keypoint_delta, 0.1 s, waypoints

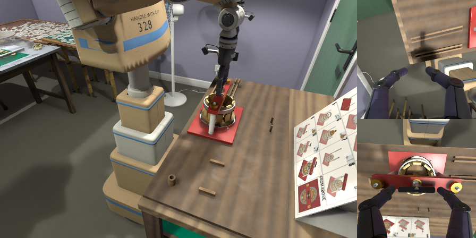R 164 388 718, -1 100 -1, 38 1 92, 91, tips 0 -54 146, 0 54 147. L 274 347 1102, 0 100 0, -55 0 -84, 38, tips 0 28 146, 0 -26 146. Base. Camera 1394, 0 61 79, 100 0 0

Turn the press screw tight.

R501486499500502503501499502t500499500i500500500 L499500500502501501503500500t500500500i500499500 B500500499
